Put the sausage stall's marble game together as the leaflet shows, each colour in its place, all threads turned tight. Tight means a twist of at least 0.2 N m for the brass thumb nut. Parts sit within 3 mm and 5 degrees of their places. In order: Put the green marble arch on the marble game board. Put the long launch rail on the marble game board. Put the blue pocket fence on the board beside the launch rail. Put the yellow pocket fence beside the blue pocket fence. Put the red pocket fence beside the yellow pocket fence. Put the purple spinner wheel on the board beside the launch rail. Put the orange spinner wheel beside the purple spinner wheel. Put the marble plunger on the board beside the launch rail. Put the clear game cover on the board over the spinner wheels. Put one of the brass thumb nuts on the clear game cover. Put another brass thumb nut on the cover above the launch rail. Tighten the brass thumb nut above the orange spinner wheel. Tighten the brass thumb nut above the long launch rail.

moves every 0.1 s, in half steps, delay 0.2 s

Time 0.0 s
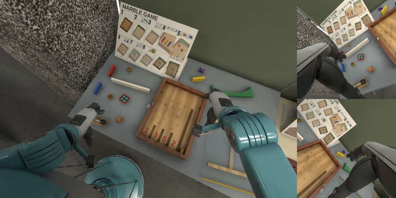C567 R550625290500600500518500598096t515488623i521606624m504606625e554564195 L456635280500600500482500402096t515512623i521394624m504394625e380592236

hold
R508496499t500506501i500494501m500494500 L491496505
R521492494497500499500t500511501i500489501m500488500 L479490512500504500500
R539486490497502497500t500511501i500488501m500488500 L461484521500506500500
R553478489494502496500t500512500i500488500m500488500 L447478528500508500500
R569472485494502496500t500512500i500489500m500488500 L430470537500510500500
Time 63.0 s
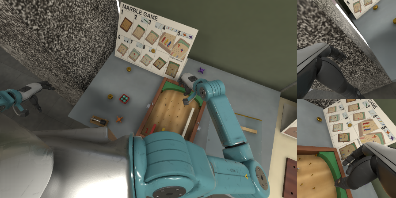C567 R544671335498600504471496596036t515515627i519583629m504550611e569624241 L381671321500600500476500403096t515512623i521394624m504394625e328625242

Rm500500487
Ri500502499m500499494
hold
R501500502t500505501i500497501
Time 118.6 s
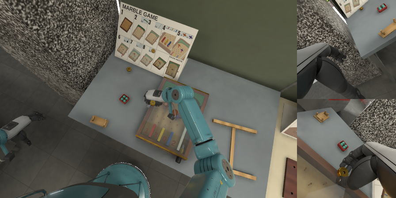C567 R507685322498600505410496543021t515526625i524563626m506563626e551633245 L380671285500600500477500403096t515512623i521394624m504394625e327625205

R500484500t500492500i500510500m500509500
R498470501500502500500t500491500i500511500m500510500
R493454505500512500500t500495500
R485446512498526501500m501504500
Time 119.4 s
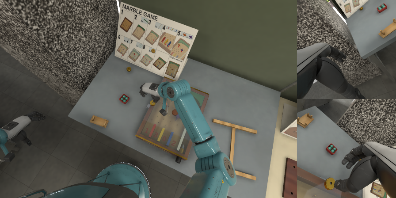C567 R503674325499600504419497558042t515518624i524575626m506575626e552632246 L380671284500600500477500403096t515512623i521394624m504394625e327625205

R455498529498530501500
R469500520500520500500
R485500510500510500500
hold
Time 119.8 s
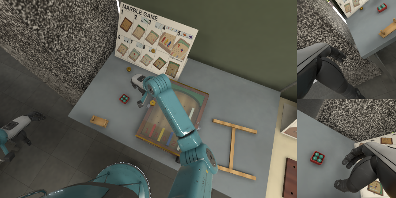C567 R490671334500600502441498580041t515518624i523575626m507575626e541636252 L380671285500600500477500403096t515512623i521394624m504394625e327625205

R500500500
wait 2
B504500500
B516499499
B531498499
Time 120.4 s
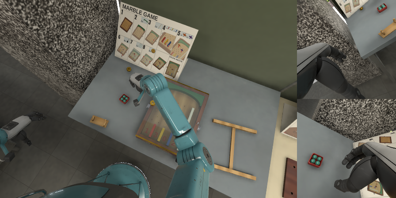C567 R489671335500600502443498582041t515518624i523575626m507575626e539636253 L380671285500600500477500403096t515512623i521394624m504394625e327625205

B544497499
B552496498
B554496498
B549496498
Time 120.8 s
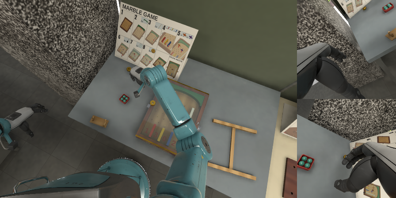C567 R489671343500600503443498582041t515518624i523575626m507575625e539636265 L380671293500600500477500403096t515512623i521394624m504394625e327625217

B539497498
B525498499
hold
hold
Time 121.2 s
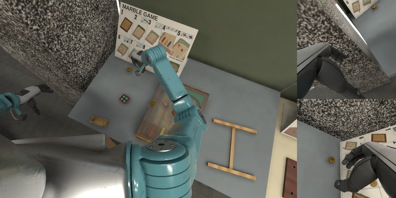C567 R490671368500600502444498583041t515518624i523575626m507575626e539636286 L381672319500600500476500403096t515512623i521394624m504394625e327625240

hold
hold
hold
hold
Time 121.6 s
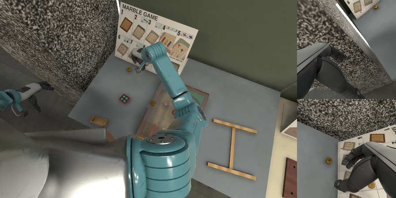C567 R490671370500600502444498583041t515518624i523575626m507575626e539636288 L381671321500600500476500403096t515512623i521394624m504394625e327625242

hold
R486500509500508500500
R472500521500516500500
R452500533498526501500
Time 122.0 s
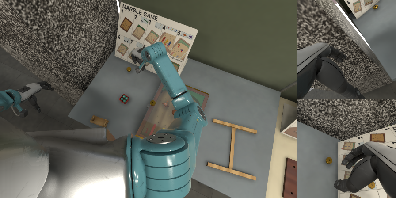C567 R490671370500600502444498583041t515518624i523575626m507575626e539636288 L381671321500600500476500403096t515512623i521394624m504394625e327625242

R443506541498534501500
R436528545500542500500
R439554542500548500500
R457568529500546500500e435502514
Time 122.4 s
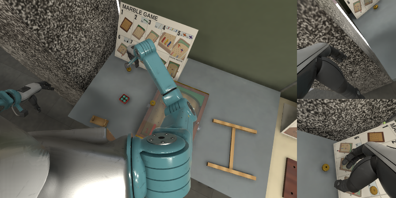C567 R481672376500600501459499591041t515518624i523575626m507575625e528637293 L381671321500600500476500403096t515512623i521394624m504394625e327625242

R480570514500538500500e462500506
R496558506500522500500
R500542500
R499522498
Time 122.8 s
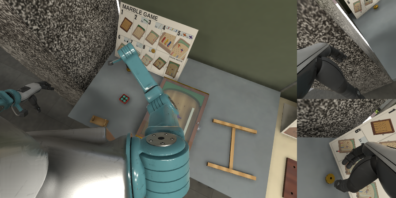C567 R472684383500600500489500599041t515518625i523575626m507575625e514638297 L380671321500600500476500403096t515512623i521394624m504394625e327625242

hold
R500502500
hold
hold
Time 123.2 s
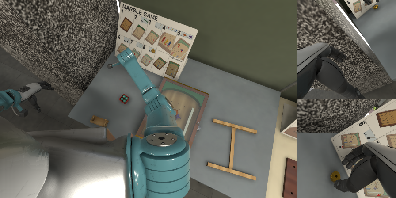C567 R472690383500600500493500600041t515518625i523575626m507575625e512639296 L381671321500600500476500403096t515512623i521394624m504394625e327625242

R502510499t500503500i500498500m500498500
R502522499t500507499i500496499m500496499
R502532499t500503500i500498500m500498500
R502534499t500499500
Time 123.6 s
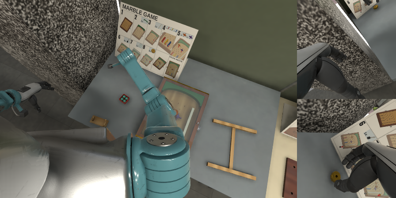C567 R472691383500600500493500600041t515519625i523575626m507575625e512639296 L381671321500600500476500403096t515512623i521394624m504394625e327625242

R500530500t500497500m500501500
R500524500t500498500
hold
R500504500
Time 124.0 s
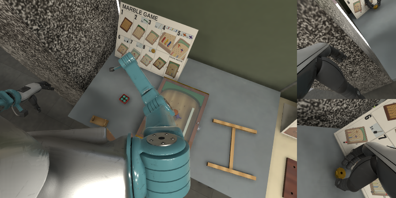C567 R473697383500600500493500600037t515521624i523573626m507573625e511639296 L381671321500600500476500403096t515512623i521394624m504394625e327625242

hold
hold
Rt500505500i500494500m500495500
hold
Ri500494500
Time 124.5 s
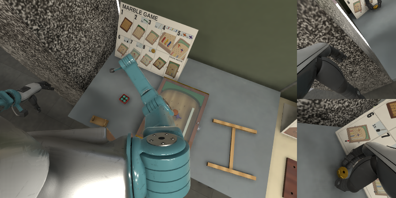C567 R473699383500600500493500600037t515520624i523573626m507573625e510639296 L381671321500600500476500403096t515512623i521394624m504394625e327625242

Rt500504500i500494500m500495500
Rt500504500i500494500m500495500
Ri500494499
Rt500499500i500499499m500495500
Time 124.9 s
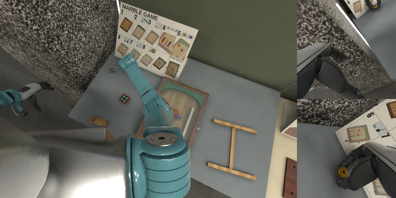C567 R473699383500600500493500600025t515526624i524565626m507567625e510639296 L381671321500600500476500403096t515512623i521394624m504394625e327625242

Rm500495500
Rt500502500i500499500m499500500
Rt501510498i500495499m500499499
Rt501516496i499493498m500497497
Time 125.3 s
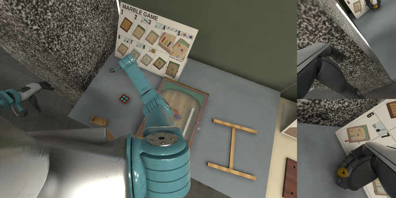C567 R473699383500600500493500600023t515525625i524563625m507562626e510639296 L381671321500600500476500403096t515512623i521394624m504394625e327625242

Rt501510498i499495499m500497499
R500490500t501510498i499494499m500496499 L507500497500506500500
R500474500500502500500t502511497i499493498m500495498 L521498492500518500500
R500452500t502512497 L537498484500534500500
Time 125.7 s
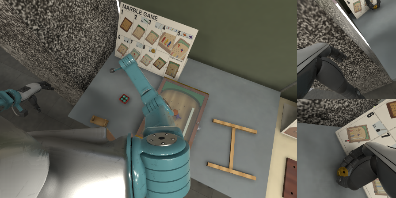C567 R473699383500600500493500600020t515528624i524563625m506563625e510639296 L381671321500600500476500403096t515512623i521394624m504394625e327625242

R499430498 L552500479500550500500
R500410487e532494505 L562500477500560500500
R500398466t502514496i498492497m499495498e540498500 L563500474500562500500
R497412435500498500500t502515496i498491497m499494498e541510478 L563500474500562500500
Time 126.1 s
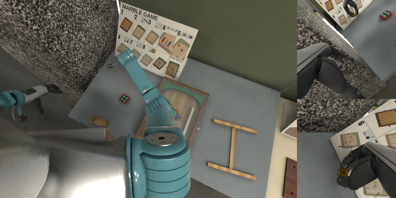C567 R472687382500600500493500600019t515528624i524562625m507563625e512639296 L389671317500600500449500414096t515512623i521394624m504394625e326623244

R495444401t502517495m499493497e536524454 L563498474499562498500
R496474391i498490497e533530445 L556498479499554498500
R495492401 L545500483500540500500
R497500422 L528500490500526500500
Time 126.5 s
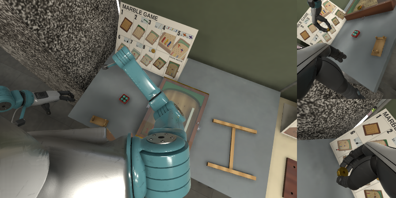C567 R472672367500600501493499600019t515528624i524562625m506562624e521641291 L403671312500600500417500444096t515512623i521394624m504394625e327624252

R496502444 L511500496
R498502467
R499500485
L500500500
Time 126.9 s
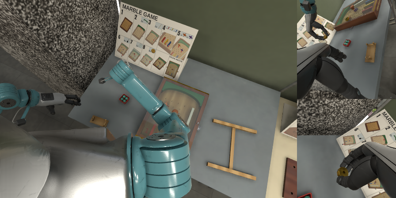C567 R471671352500600501493499600018t515528624i524562625m506562624e525646281 L407671310500600501409500458096t515512623i521394624m504394625e330626256

hold
hold
B499498497
B497492486
B495483472
